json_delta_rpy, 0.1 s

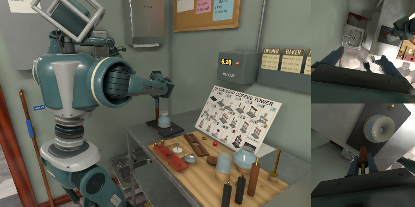R 569 -24 129, 0 0 -100, -91 -41 0, 24. L 512 226 348, 24 -19 -95, -40 -91 9, 110. Base. Camera -385 -722 566, 76 56 -33, 59 -81 -2

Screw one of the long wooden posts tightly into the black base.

{"right": {"position": {"x": 0.2, "y": 0.4, "z": -0.1}, "rotation": {"roll": 0.2, "pitch": -0.1, "yaw": -12.8}, "grip": 0.12}}
